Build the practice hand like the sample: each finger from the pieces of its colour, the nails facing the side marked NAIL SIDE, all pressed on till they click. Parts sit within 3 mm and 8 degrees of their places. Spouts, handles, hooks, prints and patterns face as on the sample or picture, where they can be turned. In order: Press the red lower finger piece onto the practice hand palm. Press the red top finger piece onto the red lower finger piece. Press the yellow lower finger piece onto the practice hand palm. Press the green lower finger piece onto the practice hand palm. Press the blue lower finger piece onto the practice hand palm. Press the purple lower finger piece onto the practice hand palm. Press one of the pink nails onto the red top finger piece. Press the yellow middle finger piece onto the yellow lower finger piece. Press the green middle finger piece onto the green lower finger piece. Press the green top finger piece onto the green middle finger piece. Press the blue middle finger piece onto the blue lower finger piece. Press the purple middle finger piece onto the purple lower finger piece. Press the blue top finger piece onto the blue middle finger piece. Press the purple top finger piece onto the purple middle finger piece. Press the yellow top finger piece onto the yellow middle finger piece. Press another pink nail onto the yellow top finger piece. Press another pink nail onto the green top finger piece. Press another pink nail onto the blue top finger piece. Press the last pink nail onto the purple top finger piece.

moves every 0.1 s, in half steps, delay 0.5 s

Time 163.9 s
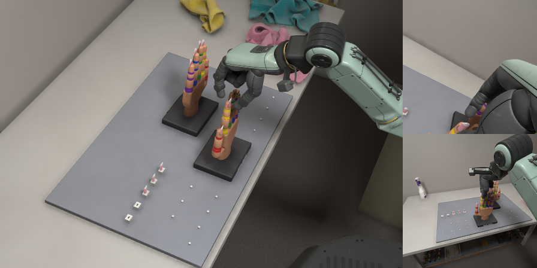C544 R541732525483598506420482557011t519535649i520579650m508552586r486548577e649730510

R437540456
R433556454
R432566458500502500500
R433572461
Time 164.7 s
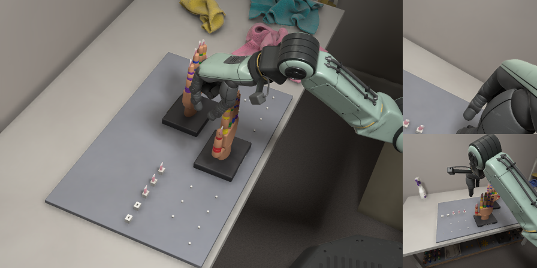C544 R525735514484598507419483556005t519539649i521573650m508552589r486548580e634728508

R450572473
R463564479499498502500
R479550487
R491536495
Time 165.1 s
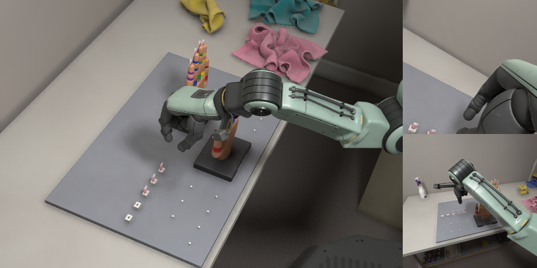C544 R511751505485599507419483557005t519539649i521573650m508552589r486548580e627727505

R498518499
R500504500
hold
hold
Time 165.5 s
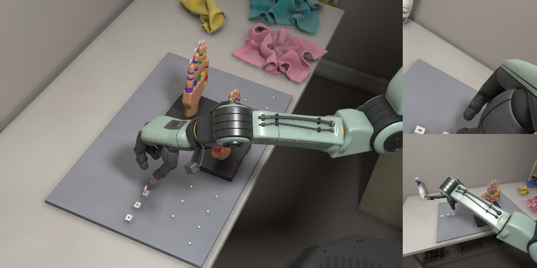C544 R500767499485599507419483556005t519539649i521573650m508552589r486548580e619724502

R500518500
R502536501t500503499i500499500
R501530503t500506499i500495500
R500514500t500506500
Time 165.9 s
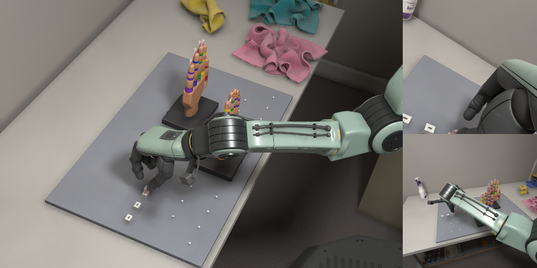C544 R499771498484598507419483556005t519539649i521573650m508552589r486548580e618724502

R498504499i501495500
R500502500t500503500i501495500
Rt500505500i501495500
Rt500505500i500495500
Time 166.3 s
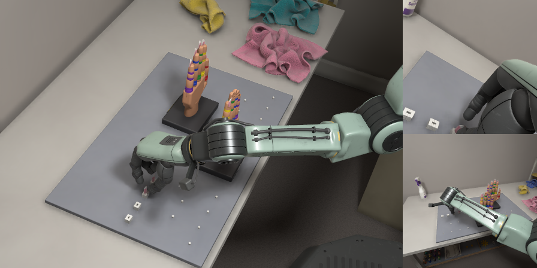C544 R499776498484599507419483556003t519540649i521573650m508552589r486548580e619724502

Rt500501499i500498499
Rt501504498i501494498m500500499r500500499
Rt501508497i502491496m500500496r500500496
Rt501513496i501494497
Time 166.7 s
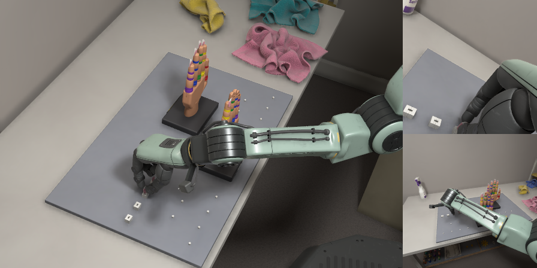C544 R499777498484598507419483556000t519545649i522566650m508552589r486548580e619724502

Ri501495497m500500496r500500496
Rt501512496m500500496r500500497
R500500500i501496497m500500496r500500497
R500488500m500500496r500501497
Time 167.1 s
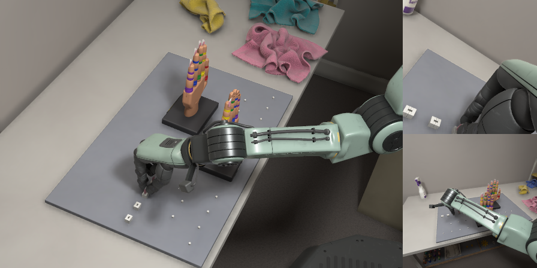C544 R499777498484598507419483556000t519545649i523562650m508552588r486548579e619724502

R504470501t502512496i501493496m500500496r500501497
R512450508t502509497m500500496r500501497
R523436518
R537426529m500501498r500501497
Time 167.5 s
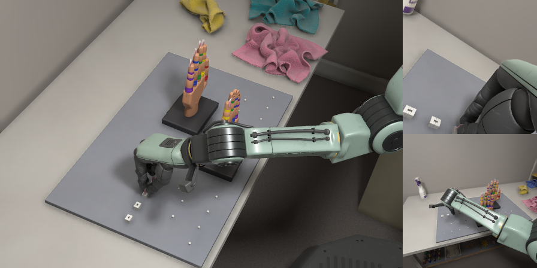C544 R499777498484598507419483556000t519545649i523561650m508552583r486548574e619724502

R547422537
R551422543501500498500
R553422543m500501499r500502499
R554424546
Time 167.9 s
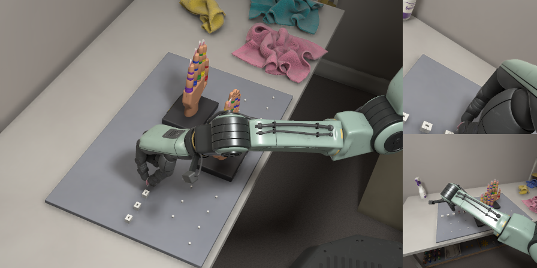C544 R501769499484598507419483556000t519548648i522565650m508552578r486549570e620725503

R554426546501498498500
R554424546
R554426546
R556428546
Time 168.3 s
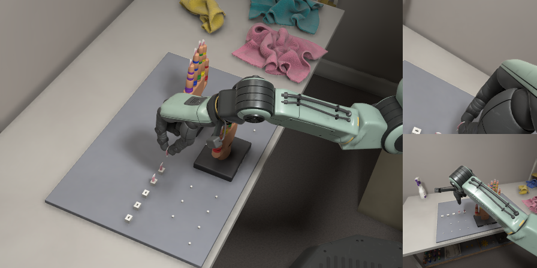C544 R511752507484598507419483556000t519548648i522565650m508553576r486550568e627727506

R561432546
R562446542
R560464535501502498500
R551488524501504498500
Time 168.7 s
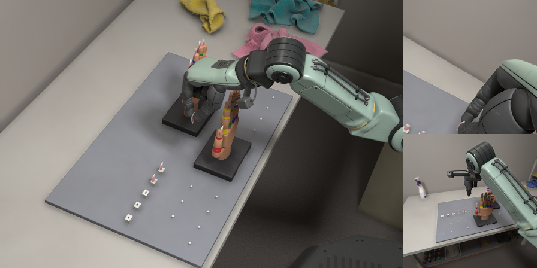C544 R523735517484598507418483555000t519548648i522565650m508554576r486552567e633728508

R539512515
R523526508
R509528503
R502518501
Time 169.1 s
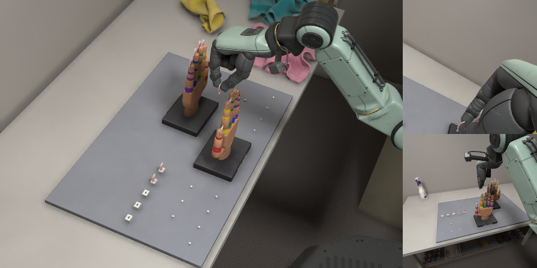C544 R536722526484598507418483555000t519548648i522565650m508554576r486552567e636729510

hold
hold
hold
R498502499499500504500
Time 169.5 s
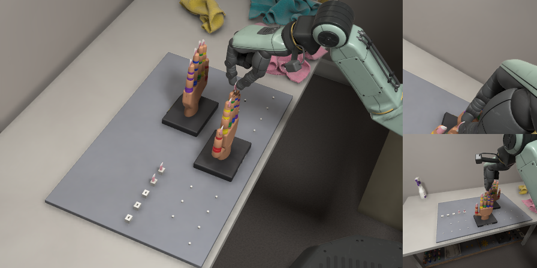C544 R544725529484599507419483556000t519548648i522565650m508554576r486552567e644730511

R498506499500500506500
R500508500
R500506500
R499508502
R499508502
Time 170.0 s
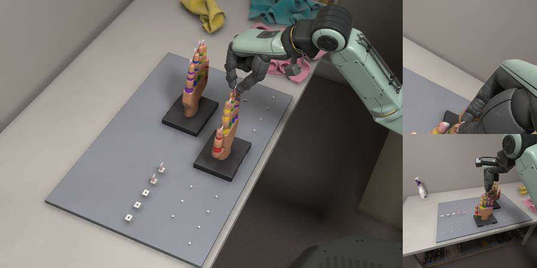C544 R544726529485599507419483556000t519548648i522565650m508554576r486552567e646730511

R500506500
hold
hold
hold
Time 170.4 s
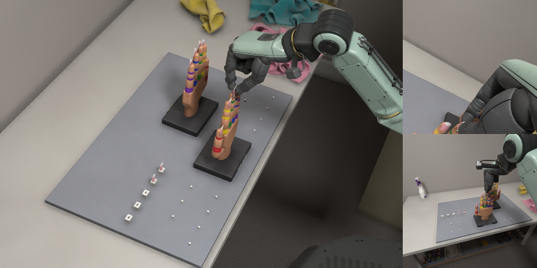C544 R543728529482598507419481556000t519548648i522565650m508554576r486552567e649730511

R500508500
R500516500
R502520501
R502524501
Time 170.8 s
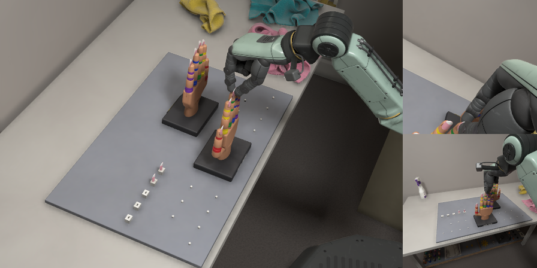C544 R543729529482598507419481556000t519548648i522565650m508554576r486552567e650730511

R500524500
hold
hold
hold
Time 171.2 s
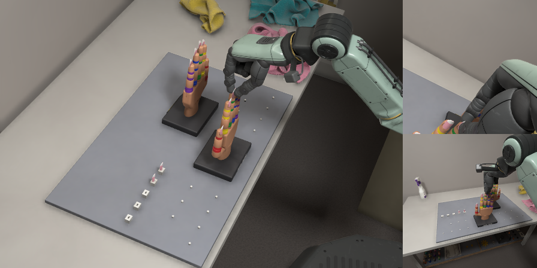C544 R543730529482598507419481556000t519548648i522565650m508554576r486552567e651730511

R500514500t501504499i501495499
R500504500t500501500i500499500
Rt500499500i500501500
hold
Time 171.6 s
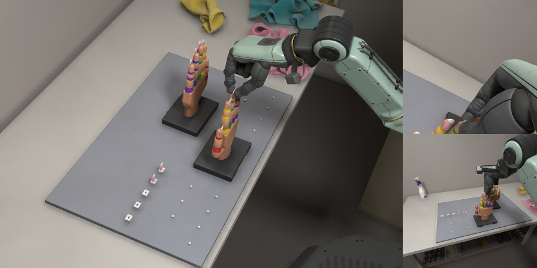C544 R543730529480598507420480556000t519549647i522565650m508554576r486552567e652730510

R500506500t500499500i500501500
Ri500502500
Rt500495500i499506500m500500501r500500501
Rt501492500i499508500m500500502r500498505
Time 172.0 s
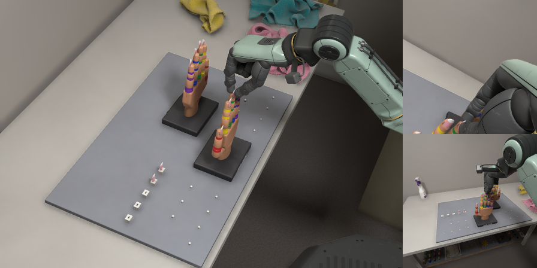C544 R544730529481598507420480556000t519548648i522566650m508554576r486552567e651730510

Rt501492500i499508500m500498508r500499506
Rt500496501m500499505r500499506
R500496500t500499501i500500501m500499508r500499506
R500484500m499500506r500498505
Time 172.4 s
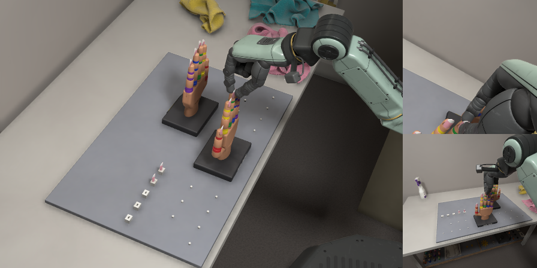C544 R543730529482598507419481556000t519547648i522567650m508554576r486552567e651730510

R498470499i500498500m499500506r500498504
R490468492r500499503
R476472483m500500502
R456488473499498497500
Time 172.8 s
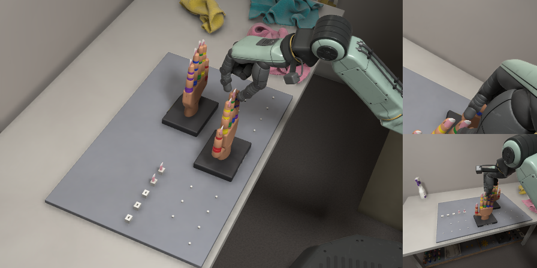C544 R543731529482598507419481556006t519539648i521575650m508552582r486551573e651730510

R441508461
R432536458501500498500
R431560460
R434574465500502500500
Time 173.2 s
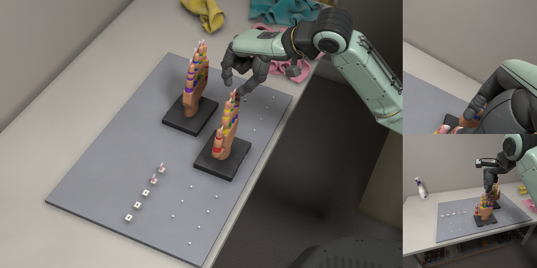C544 R543725528482598507419481556005t519539649i521573650m508552589r486548579e646730511

R439580469
R440582471
R443586470
R444588473
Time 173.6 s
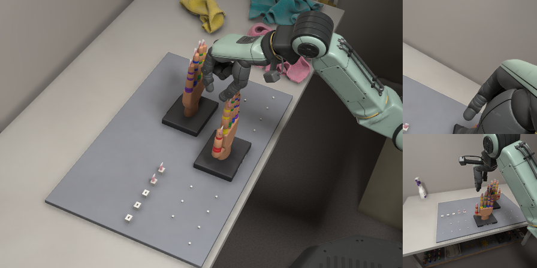C544 R531727521484598507419483556004t519539649i521573650m508552589r486548580e635729509

R448586474
R458580480
R469572485500498500500
R484554492
